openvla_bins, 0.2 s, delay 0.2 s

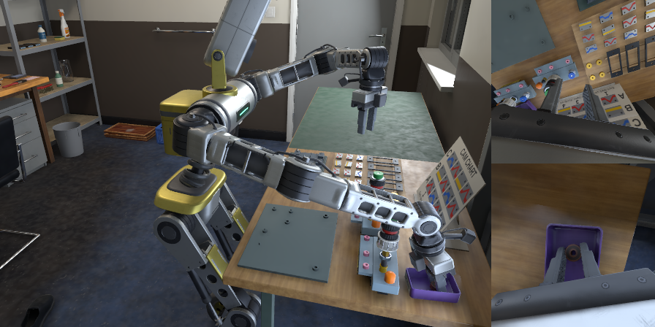R 467 293 955, 36 83 43, 12 42 -90, 25. L 365 -108 1189, 2 90 43, 76 -29 58, 36. Base. Camera 703, -2 -90 -43

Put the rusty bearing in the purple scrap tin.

128 128 128 129 127 129 92 128 128 128 128 128 128 83 128 128 128
